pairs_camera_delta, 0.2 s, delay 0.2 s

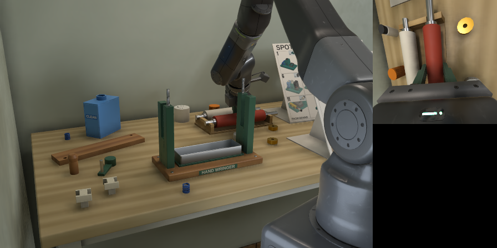R 181 -20 1246, 10 73 67, 38 59 -71, 39. Base. Camera 1230, 0 -95 -32

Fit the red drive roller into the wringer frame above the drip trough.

position x=-3 y=-23 z=-15 rotation rx=+0.1 ry=+0.0 rz=+0.1 grip=-10 | base forward=+0 left=+0 turn_left=+0.0
